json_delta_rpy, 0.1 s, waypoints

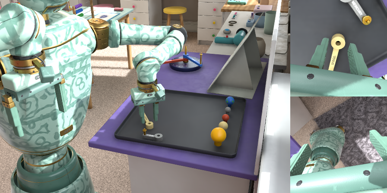R 451 -238 295, 0 0 -100, 0 -100 0, 110. L 406 212 43, 0 0 -100, -61 -79 0, 37. Base. Camera 1030 -595 671, -55 69 -47, 80 60 -5

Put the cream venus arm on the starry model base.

{"right": {"position": {"x": -0.1, "y": -0.1, "z": 0.2}}, "left": {"position": {"x": -1.4, "y": 0.7, "z": -22.9}}, "base": {"forward": 0.1, "left": 0.0, "turn_left": 0.0}}
